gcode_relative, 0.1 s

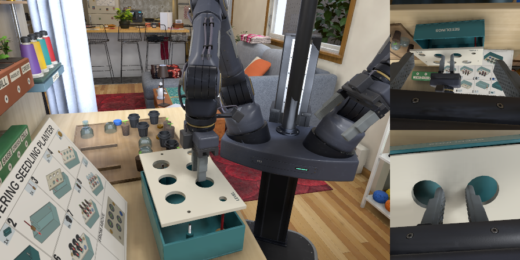R 493 -197 991, 0 -1 -100, 78 62 -1, 27. L 387 88 1123, 28 -62 -73, 91 40 0, 110. Base. Camera 1045 -21 1364, -86 -29 -41, -33 94 2

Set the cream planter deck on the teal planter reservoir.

T1 G91 G1 X0.1 Y0.6 Z-0.5 A0.0 B0.0 C0.0 S1.2
